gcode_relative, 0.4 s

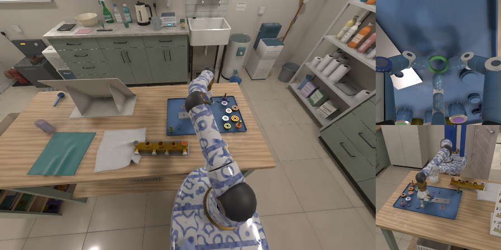R 680 -16 894, 0 1 -100, 62 -78 0, 26, tips 0 -24 133, 20 12 132, -13 8 132. Base. Head -4 54. Camera 13 146 1587, 59 -4 -81, -7 -100 0

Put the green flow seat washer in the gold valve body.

G91 G1 X-33.8 Y22.7 Z44.3 A0.1 B-0.2 C17.0 S11.0
